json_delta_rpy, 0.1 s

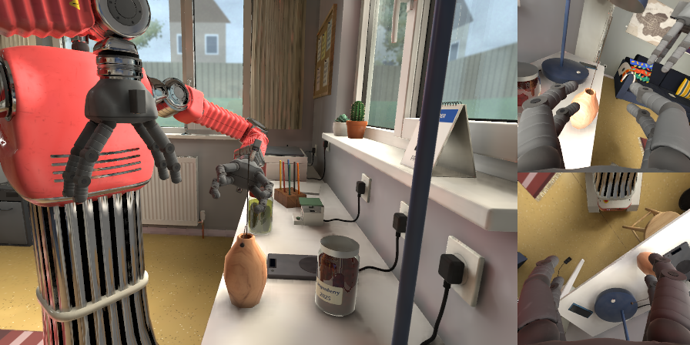R 440 -95 253, 0 0 -100, 0 100 0, 126, tips 18 -74 147, 18 74 147, -18 74 147, -18 -74 147. L 459 135 189, 59 -79 -17, -72 -61 33, 75, tips 18 45 147, 18 -46 147, -18 -46 147, -18 46 147. Camera 876 -311 363, -62 76 -20, 77 64 2

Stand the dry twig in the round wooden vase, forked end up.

{"left": {"grip": 0.59}}
